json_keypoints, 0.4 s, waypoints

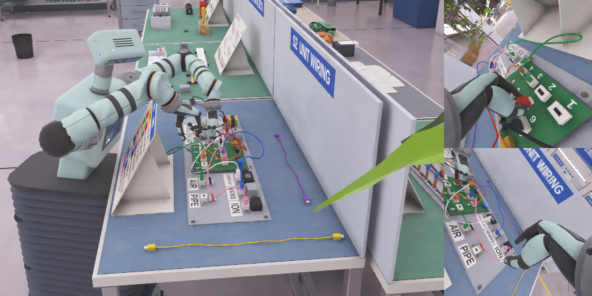R 483 -252 1054, 4 2 -100, 82 57 4, 19, tips 13 17 105, 13 61 105, 5 36 62. L 462 155 857, 0 0 -100, -26 97 0, 8, tips 13 -25 104, 13 -52 105, 5 -38 53. Base. Camera 824 -1625 1660, -16 89 -42, 99 17 -2
{"right": {"points": [478.8, -254.2, 1174.1, 467.5, -263.0, 1053.4, 499.3, -240.7, 1055.1], "thumb": [12.7, 17.3, 104.8], "index": [13.0, 61.1, 105.2], "middle": [5.4, 36.4, 62.2]}, "left": {"points": [462.0, 154.8, 977.0, 458.7, 168.5, 857.1, 465.9, 141.8, 857.0], "thumb": [13.1, -24.6, 104.2], "index": [12.9, -51.9, 104.9], "middle": [5.3, -37.8, 52.9]}, "base": [0.0, 0.0, 0.000]}

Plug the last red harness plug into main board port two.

{"right": {"points": [478.0, -254.0, 1173.8, 466.8, -262.7, 1053.1, 498.4, -240.6, 1054.7], "thumb": [12.9, 17.4, 104.8], "index": [12.9, 61.2, 105.3], "middle": [5.3, 36.5, 61.6]}, "left": {"points": [460.0, 154.4, 971.0, 457.7, 164.5, 851.1, 462.9, 145.2, 851.0], "thumb": [15.1, -30.1, 102.7], "index": [14.0, -46.5, 103.4], "middle": [5.3, -37.3, 53.1]}}
